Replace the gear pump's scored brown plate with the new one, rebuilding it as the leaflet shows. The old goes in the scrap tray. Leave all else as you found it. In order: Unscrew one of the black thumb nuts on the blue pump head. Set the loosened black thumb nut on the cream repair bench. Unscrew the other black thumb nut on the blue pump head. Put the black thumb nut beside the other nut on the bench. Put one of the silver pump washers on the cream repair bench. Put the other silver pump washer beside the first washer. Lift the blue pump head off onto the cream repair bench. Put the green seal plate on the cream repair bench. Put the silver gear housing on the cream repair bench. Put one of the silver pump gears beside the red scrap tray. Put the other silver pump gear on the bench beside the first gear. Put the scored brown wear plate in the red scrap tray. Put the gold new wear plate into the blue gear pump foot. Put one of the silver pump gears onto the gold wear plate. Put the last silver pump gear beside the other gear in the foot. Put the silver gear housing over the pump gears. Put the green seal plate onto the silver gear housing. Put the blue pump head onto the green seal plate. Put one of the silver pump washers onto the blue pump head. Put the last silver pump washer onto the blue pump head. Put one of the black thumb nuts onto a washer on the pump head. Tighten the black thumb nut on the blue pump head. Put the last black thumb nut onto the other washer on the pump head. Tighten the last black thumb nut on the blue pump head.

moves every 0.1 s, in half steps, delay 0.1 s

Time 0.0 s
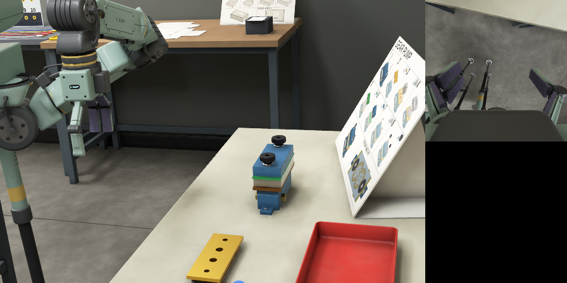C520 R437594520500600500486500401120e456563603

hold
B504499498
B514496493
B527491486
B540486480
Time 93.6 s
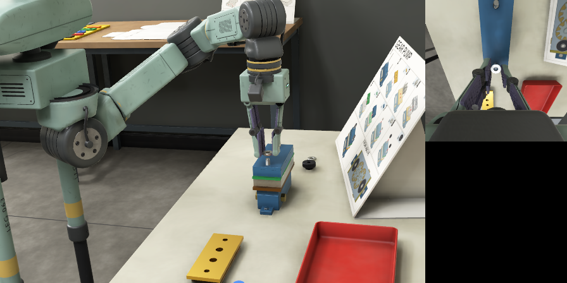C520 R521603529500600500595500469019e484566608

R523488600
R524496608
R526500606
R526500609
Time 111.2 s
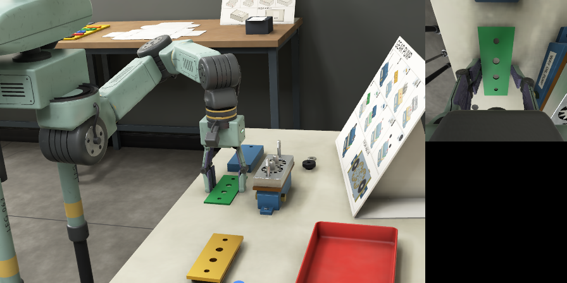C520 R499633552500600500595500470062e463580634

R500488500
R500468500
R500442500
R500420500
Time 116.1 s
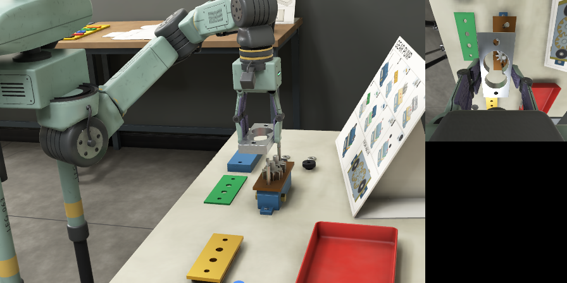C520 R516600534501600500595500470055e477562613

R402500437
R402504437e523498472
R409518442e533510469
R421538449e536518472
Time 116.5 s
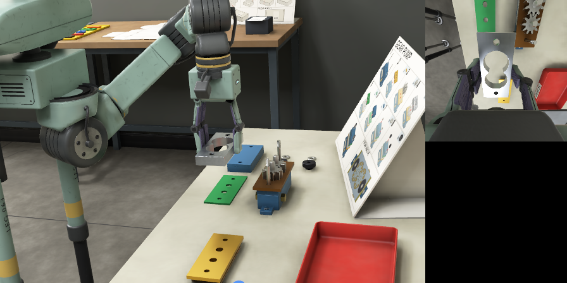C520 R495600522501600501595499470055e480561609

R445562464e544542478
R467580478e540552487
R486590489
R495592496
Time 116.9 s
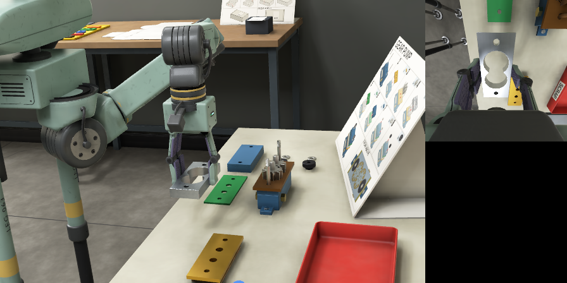C520 R485617515500600501595500470055e490569604

R498580499
R499564502
R499544502
R500528500
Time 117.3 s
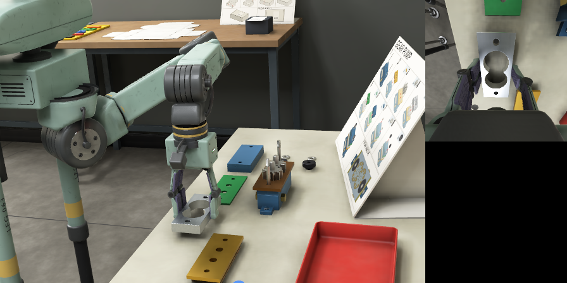C520 R485631515500600500595500470055e492575605

hold
R500502500
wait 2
R500500500500500500510
hold
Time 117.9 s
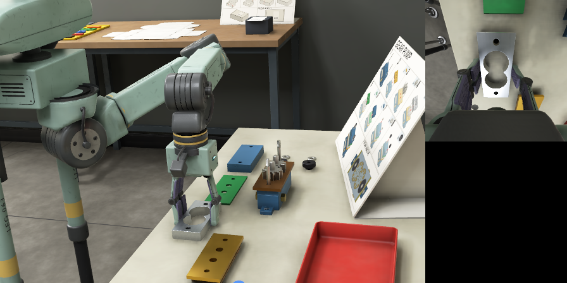C520 R485633515500600500595500470055e492576605

hold
hold
hold
hold
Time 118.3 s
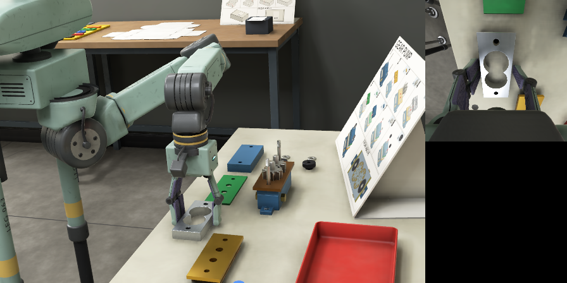C520 R485633515500600500595500470066e492576605

R500490500
R500472500
R502446501
R502422501
R503408502500500500460
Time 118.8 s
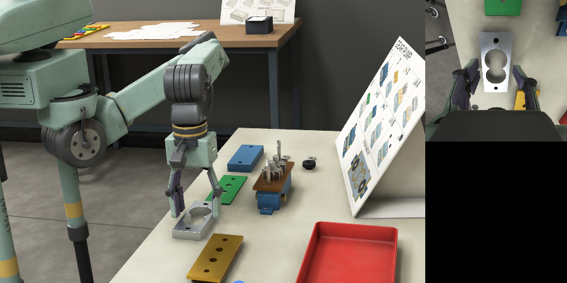C520 R485624515500600500595500470066e490572604

R506402505
R521408516
R545422531
R567448547
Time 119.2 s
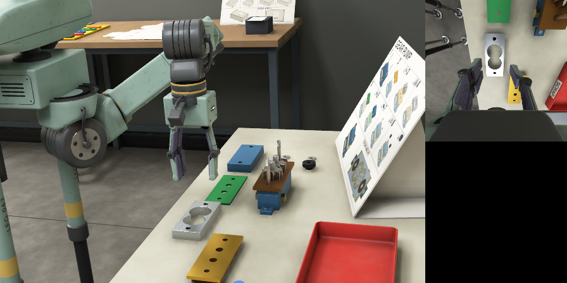C520 R488605517500600500595499469045e487567605

R581474558
R585492563500500500500
R585500563e479512534
R586502562e473494530
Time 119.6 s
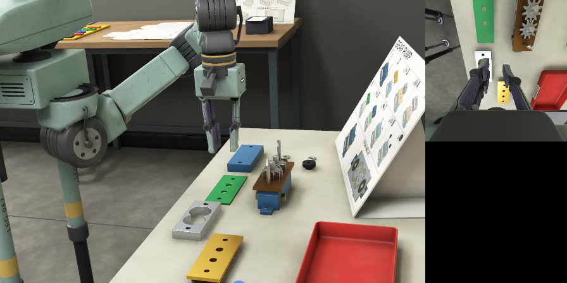C520 R504600529500600499595500469026e484571612

R586500562e479496522
R581510558e491510516
R571524553e488504516
R551536538e484496515
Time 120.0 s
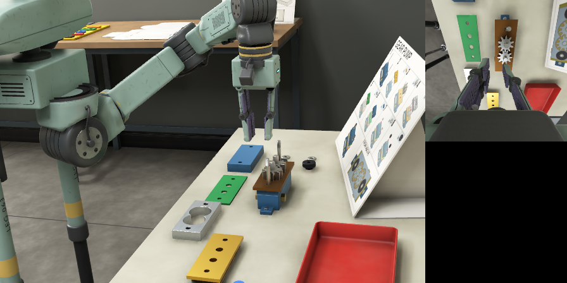C520 R519600539499600499595500469026e482571615

R526542519e489502512
R506536505
hold
hold
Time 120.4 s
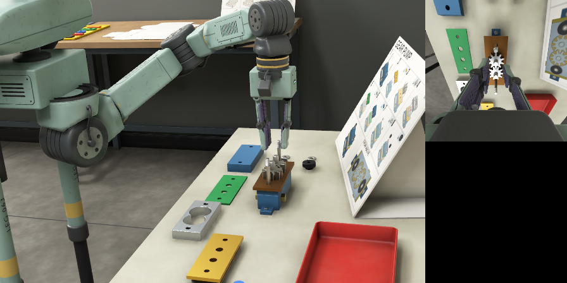C520 R526608544500600500595500469026e480572618

hold
R502516501
R500532500
R500538500
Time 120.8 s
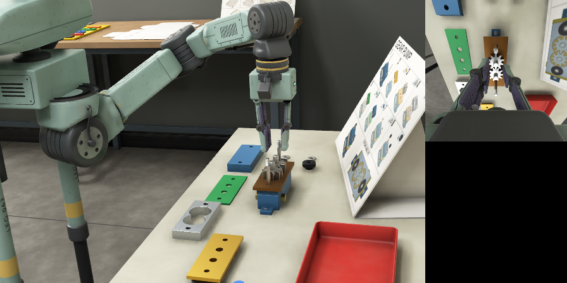C520 R526609544500600500595500469026e480573618

R500532500
R500520500
hold
hold
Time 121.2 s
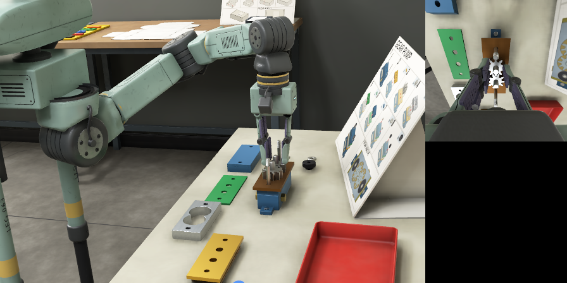C520 R526616544500600500595500469026e480576619

R500498500500500500474
hold
hold
hold
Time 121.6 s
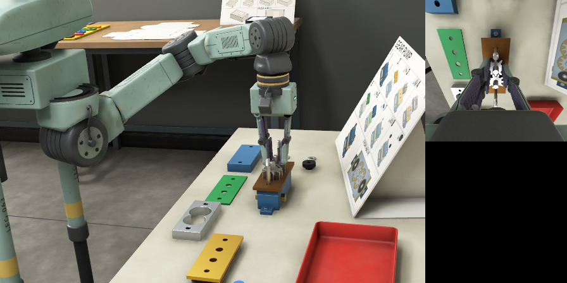C520 R526615544500600500595500469018e480576619

hold
hold
hold
hold
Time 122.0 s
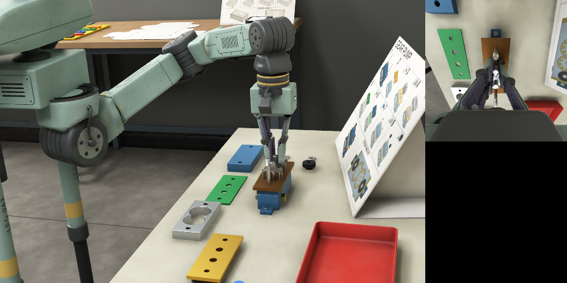C520 R526615544500600500595500469010e480576619

hold
hold
R500484500
R500462500
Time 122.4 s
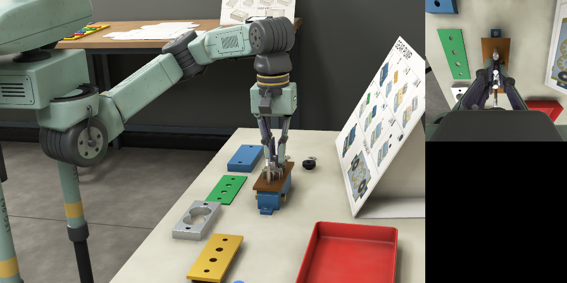C520 R526615544500600500595500470009e480576619

R500440500
R500424497
R500412490
R498408476
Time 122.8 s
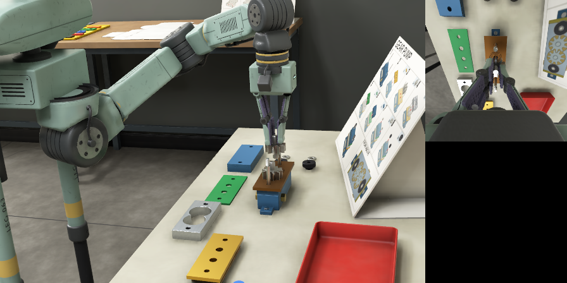C520 R526602544500600500595500470009e480571617

R496438442
R495474409
R494496391
R494500388
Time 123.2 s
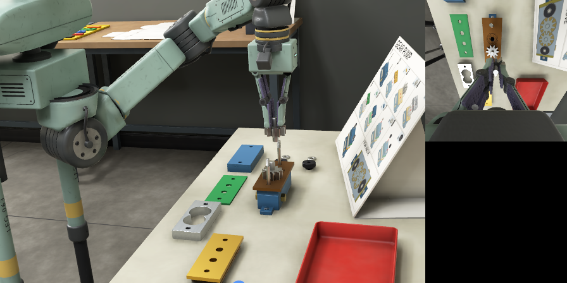C520 R525592527500600500595501469009e486561602

R494502394
R496510395
R496528405
R494548424
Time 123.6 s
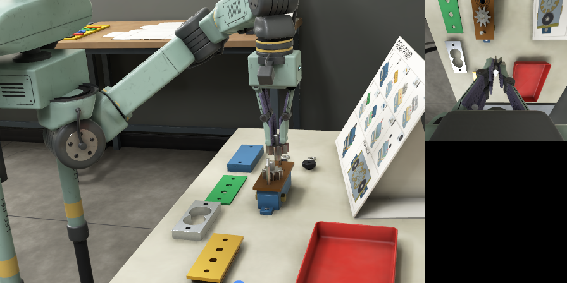C520 R524594506500600501595500469009e493559586

R496570452
R498582476
R502590491
R501586498e512530514
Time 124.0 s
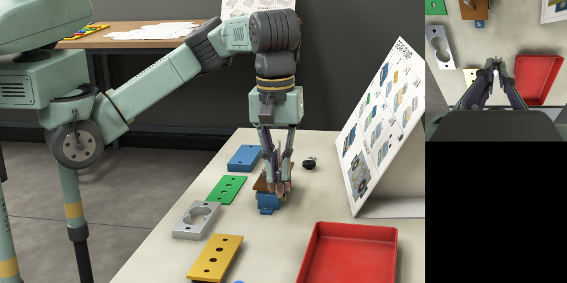C520 R523608499500600500595500470009e496563583

R499574502
R499556502
R500538500
R502524501
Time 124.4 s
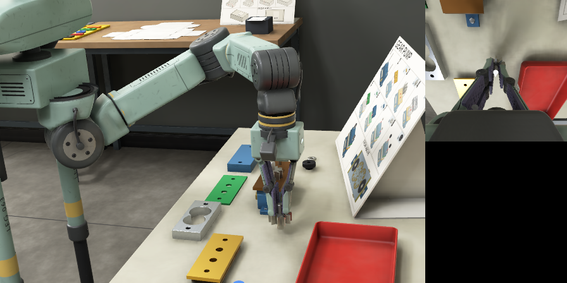C520 R523622498500600500595500470009e498569585

hold
R500502500
hold
hold
R500500500500500500517
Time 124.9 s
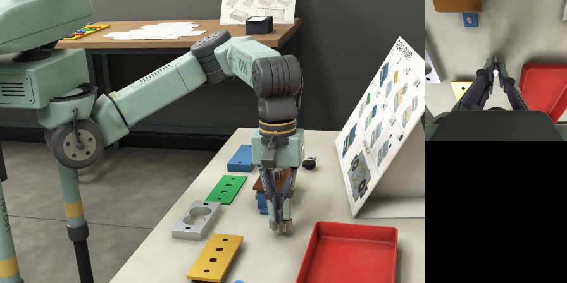C520 R523624499500600500595500469009e499571585

hold
hold
hold
hold
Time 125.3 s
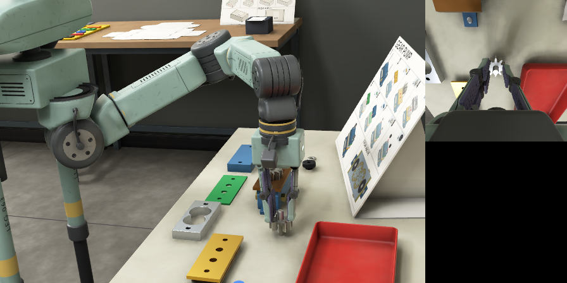C520 R523624499500600500595500469026e499571585

hold
R500490500
R500470500
R499444502
R499422504
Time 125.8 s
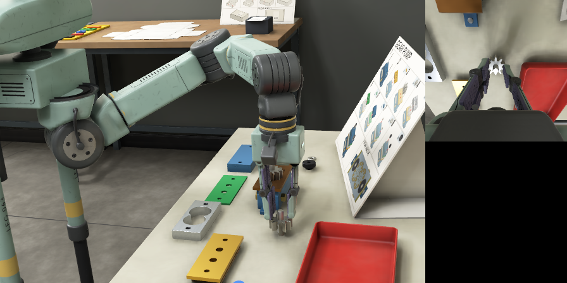C520 R523622498500600500595500469026e498570585

R500412517
R499416542
R500434570
R500464590
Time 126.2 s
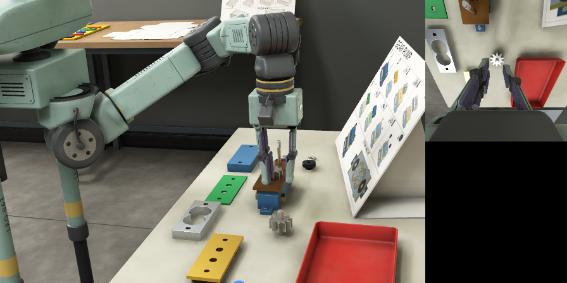C520 R523605503500600500595500469026e495563587

R502486601
R501496606
R499506599
R499522589
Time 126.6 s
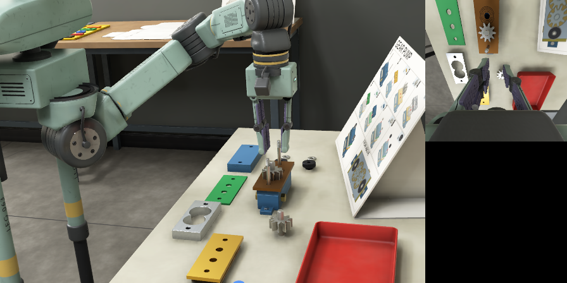C520 R523600523500600499595499469026e487563602

R501536563
R500542530
R499534504
R500518500
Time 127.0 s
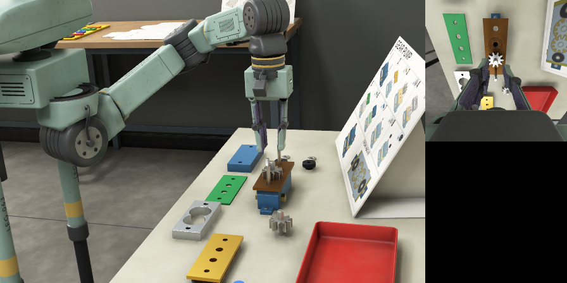C520 R523606536500600499595500469026e482569613

hold
hold
hold
R500516500
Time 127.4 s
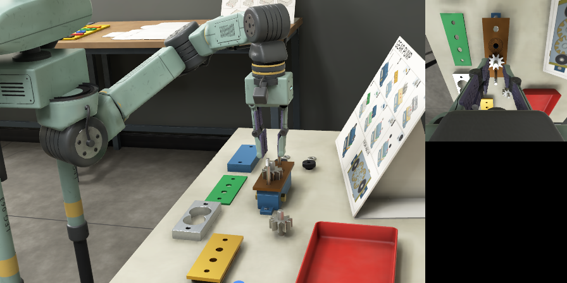C520 R523608536500600500595500469026e482570614

R500530500
R500536500
R500532500
R500520500
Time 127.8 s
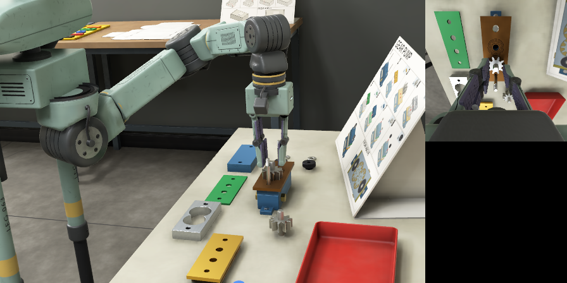C520 R523615536500600500595500469026e483573615

R500508500
hold
R500500500500500500473
hold
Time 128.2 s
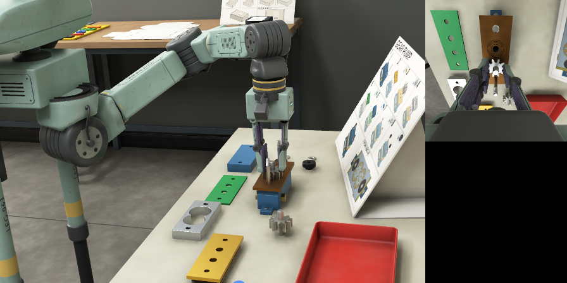C520 R523616536500600500595500470026e483573615

hold
hold
hold
hold
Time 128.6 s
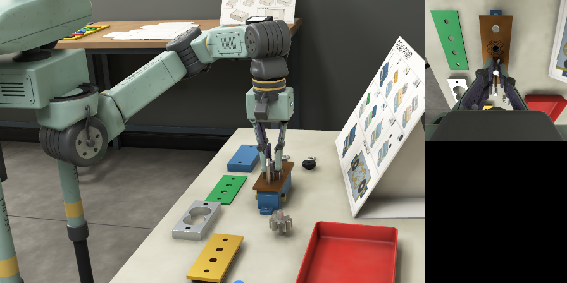C520 R523616536500600500595500470010e483573615

hold
hold
hold
hold
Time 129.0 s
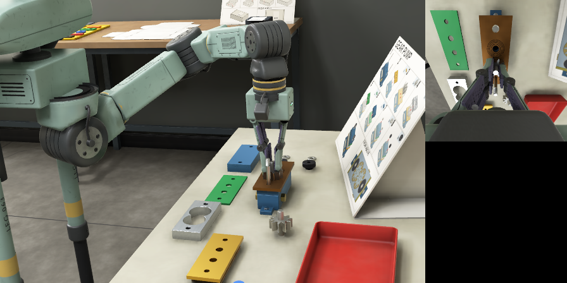C520 R523616536500600500595500470010e483573615

R500480500
R500460500
R500438500
R498424499
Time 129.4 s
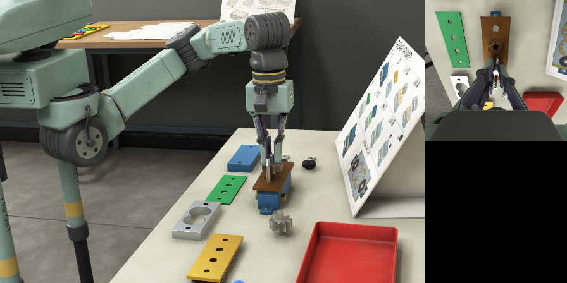C520 R523610536500600500595500470009e483571614

R494410488
R486410475
R472442444
R458478416e513464450
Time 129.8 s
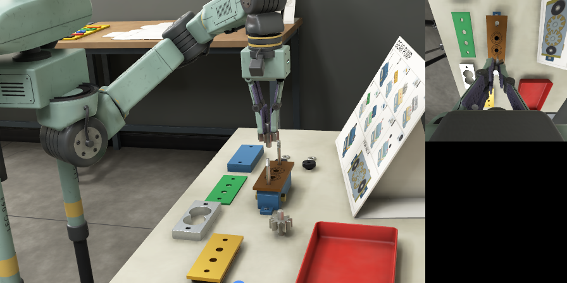C520 R521593532500600500595500470009e482563609

R450500400e529484441
R449508405e540504440
R458526416e537512447
R464546428
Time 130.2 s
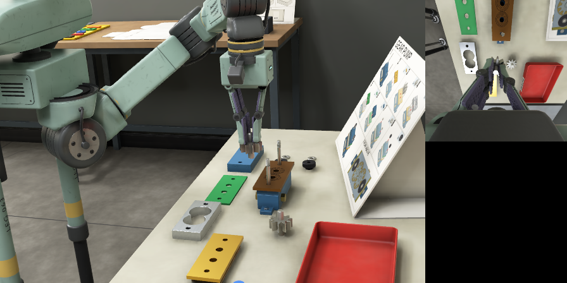C520 R511593513500600501595500469009e488559597

R474568451
R486582475
R496590492
R498590499
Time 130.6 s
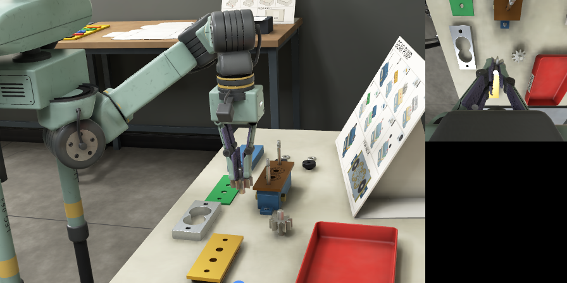C520 R506608504500600500595500470009e492563591

R500572500
R500556500
R500538500
R499526502
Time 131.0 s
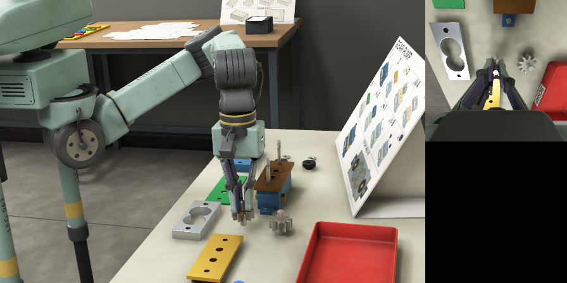C520 R506622504500600500595500470009e495569593

R500512503
hold
hold
hold
R500500500500500500517
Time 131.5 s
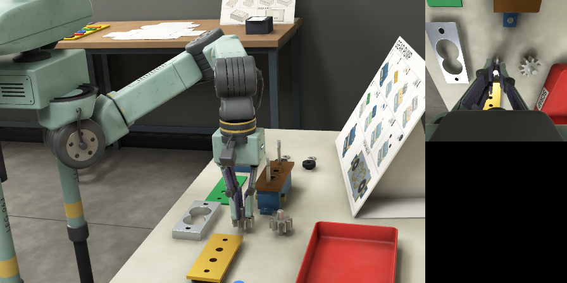C520 R506625504500600500595500470009e496571594

hold
hold
hold
hold
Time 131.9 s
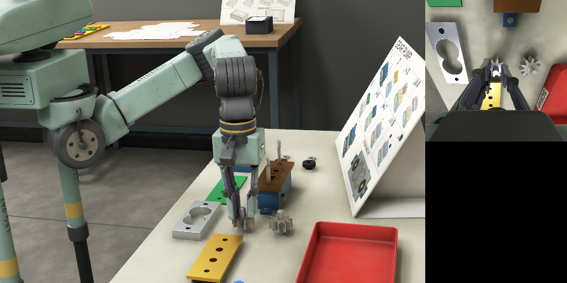C520 R506625504500600500595500470026e496571594

hold
R500490500
R500470500
R502444501500500500540
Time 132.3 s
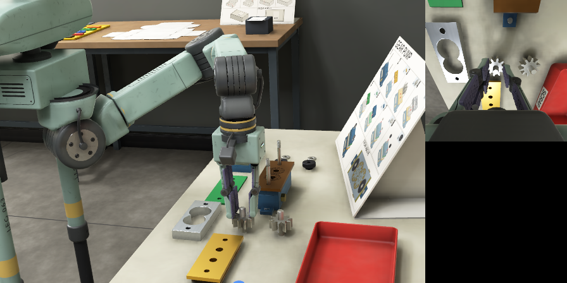C520 R506623504500600500595500470026e496571594

R503420502500500500540
R508410516500500500540
R517414538500500500540
R531434563
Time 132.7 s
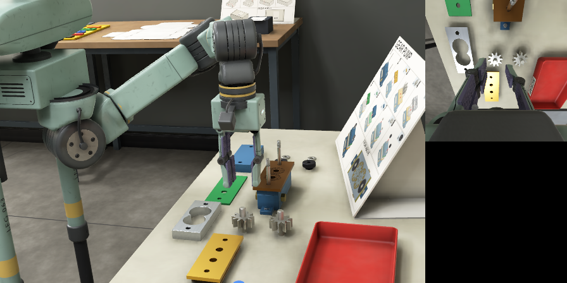C520 R508607506500600500595500470041e493565593

R541462583
R547484595
R547498597
R545506591
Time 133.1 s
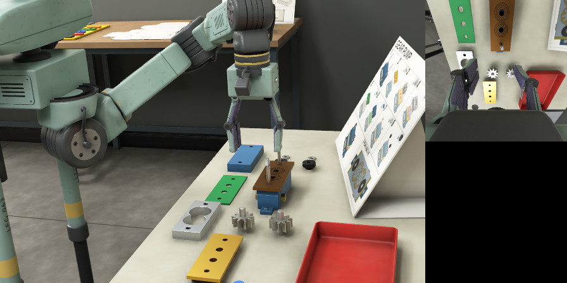C520 R516600523500600499595500470070e487566603

R544512588
R535530571
R519558539
R506570512
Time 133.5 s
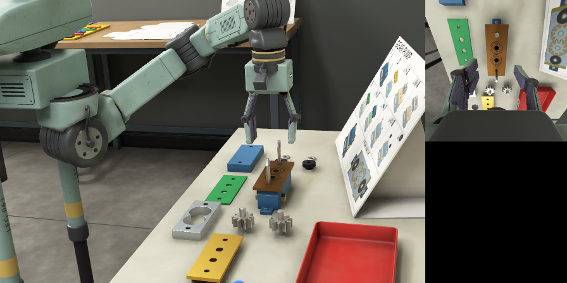C520 R524606540500600499595500470070e483574615

R502562501
R500540500
hold
R500504500
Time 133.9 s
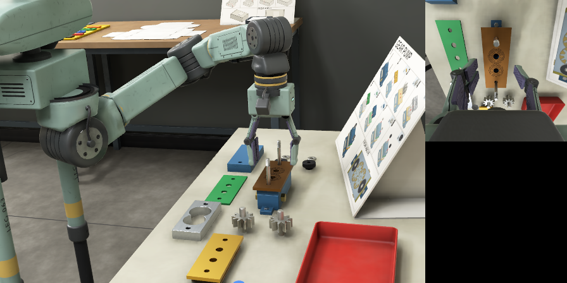C520 R524615540500600500595500470070e483578617

hold
hold
R500514500
R500526500
R500534500
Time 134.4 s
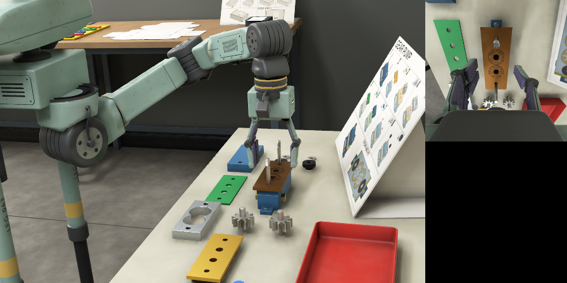C520 R524617540500600500595500470070e483578617

R500530500
R500520500
R500506500
hold
